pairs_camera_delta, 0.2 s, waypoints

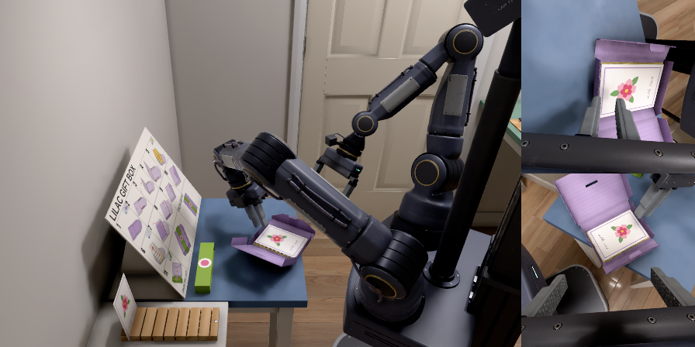R 180 57 1243, -47 86 19, -59 -46 67, 110. L -1 142 1275, 38 87 32, 79 -12 -61, 18. Base. Camera 880, 1 -83 -56

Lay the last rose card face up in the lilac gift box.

R: position x=+0 y=+0 z=+0 | L: position x=-11 y=-31 z=-73 rotation rx=+0.8 ry=-5.2 rz=+0.2 | base forward=+0 left=+0 turn_left=+0.0
